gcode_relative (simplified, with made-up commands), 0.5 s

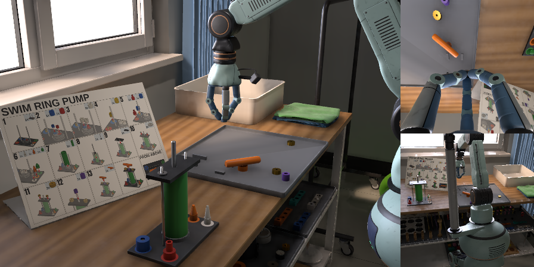R 448 -49 191, 0 0 -100, 63 78 0, 5, tips 0 -10 145, 10 5 146, -10 5 146. Base. Camera 119 1156 565, 30 -90 -32, -95 -31 0

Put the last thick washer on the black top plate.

G91 G1 X-3.3 Y110.0 Z41.7 A0.0 B0.0 C0.0 S0.0
